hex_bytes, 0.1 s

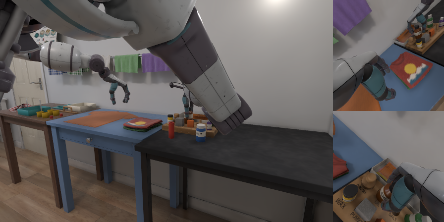R 131 250 1088, 1 100 -1, 24 0 97, 62, tips 22 16 153, 30 99 155, 6 99 155. L -289 164 1092, 0 100 -1, -68 0 -73, 60, tips 22 -18 153, 30 -98 154, 6 -98 154. Base. Camera 1120, 0 21 98, 100 1 0

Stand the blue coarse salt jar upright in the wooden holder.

8007FF7AF80080080079E8008008008008008008008008008008008008008008007DE800800800800800800800800800800800800
